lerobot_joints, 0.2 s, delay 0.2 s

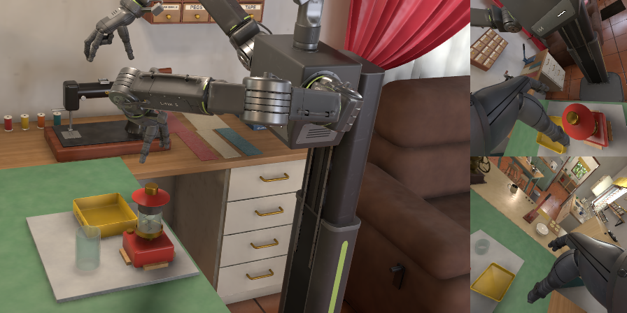R joints 144 33 -120 104 99 -67 65, 519 -112 1317, 0 0 -100, 100 0 0, 81, tips 13 -11 103, 20 89 104, 5 90 105, -8 34 56, -18 33 50. L joints 109 31 -111 86 145 -81 -94, 465 86 1153, 0 0 -100, 73 68 0, 81, tips 13 11 103, 20 -89 104, 5 -90 105, -8 -34 56, -18 -33 50. Torso joints 829. Base. Camera 906 1367 1793, -41 -81 -42, -91 40 11
{"right_j1.pos": 143.9, "right_j2.pos": 33.3, "right_j3.pos": -120.1, "right_j4.pos": 104.3, "right_j5.pos": 99.4, "right_j6.pos": -67.0, "right_j7.pos": 65.3, "right_grip.pos": 100, "right_thumb_x.pos": 12.6, "right_thumb_y.pos": -10.6, "right_thumb_z.pos": 103.2, "right_index_x.pos": 19.8, "right_index_y.pos": 88.9, "right_index_z.pos": 104.3, "right_middle_x.pos": 5.2, "right_middle_y.pos": 89.6, "right_middle_z.pos": 105.3, "right_ring_x.pos": -8.3, "right_ring_y.pos": 33.7, "right_ring_z.pos": 55.7, "right_little_x.pos": -18.2, "right_little_y.pos": 32.8, "right_little_z.pos": 50.3, "left_j1.pos": 109.4, "left_j2.pos": 31.3, "left_j3.pos": -111.5, "left_j4.pos": 85.9, "left_j5.pos": 144.9, "left_j6.pos": -80.7, "left_j7.pos": -93.6, "left_grip.pos": 100, "left_thumb_x.pos": 12.7, "left_thumb_y.pos": 10.6, "left_thumb_z.pos": 103.2, "left_index_x.pos": 19.8, "left_index_y.pos": -89.0, "left_index_z.pos": 104.3, "left_middle_x.pos": 5.3, "left_middle_y.pos": -89.5, "left_middle_z.pos": 105.2, "left_ring_x.pos": -8.2, "left_ring_y.pos": -34.0, "left_ring_z.pos": 55.5, "left_little_x.pos": -17.7, "left_little_y.pos": -33.0, "left_little_z.pos": 50.2, "t1.pos": 828.8, "forward.pos": 0.0, "left.pos": 0.0, "turn_left.pos": 0.0}

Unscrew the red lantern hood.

{"right_j1.pos": 143.3, "right_j2.pos": 35.8, "right_j3.pos": -120.8, "right_j4.pos": 107.3, "right_j5.pos": 97.6, "right_j6.pos": -65.4, "right_j7.pos": 64.8, "right_grip.pos": 100, "right_thumb_x.pos": 12.5, "right_thumb_y.pos": -10.3, "right_thumb_z.pos": 103.3, "right_index_x.pos": 19.9, "right_index_y.pos": 89.0, "right_index_z.pos": 104.3, "right_middle_x.pos": 5.3, "right_middle_y.pos": 89.6, "right_middle_z.pos": 105.3, "right_ring_x.pos": -8.3, "right_ring_y.pos": 33.9, "right_ring_z.pos": 55.1, "right_little_x.pos": -17.9, "right_little_y.pos": 33.2, "right_little_z.pos": 50.2, "left_j1.pos": 107.6, "left_j2.pos": 30.5, "left_j3.pos": -111.6, "left_j4.pos": 85.3, "left_j5.pos": 143.9, "left_j6.pos": -81.0, "left_j7.pos": -96.0, "left_grip.pos": 96, "left_thumb_x.pos": 12.7, "left_thumb_y.pos": 3.6, "left_thumb_z.pos": 104.2, "left_index_x.pos": 19.8, "left_index_y.pos": -79.0, "left_index_z.pos": 105.3, "left_middle_x.pos": 5.3, "left_middle_y.pos": -82.5, "left_middle_z.pos": 105.2, "left_ring_x.pos": -8.2, "left_ring_y.pos": -34.0, "left_ring_z.pos": 55.3, "left_little_x.pos": -17.9, "left_little_y.pos": -32.2, "left_little_z.pos": 50.2, "t1.pos": 828.9, "forward.pos": 0.2, "left.pos": 0.0, "turn_left.pos": 0.0}
